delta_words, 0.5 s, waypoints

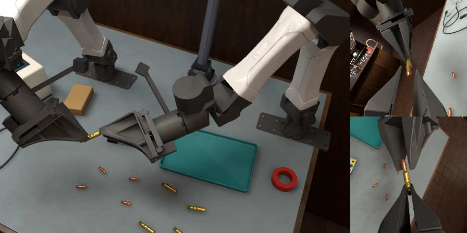R -175 527 409, 55 78 -30, 24 -49 -84, 8. L -130 526 421, -91 18 -37, -2 88 47, 27. Camera 736, 1 75 66, 100 -1 0

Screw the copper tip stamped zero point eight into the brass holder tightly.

R down 1 away 1 tipaway 0 close 8 L right 2 down 2 tipaway 0 close 27
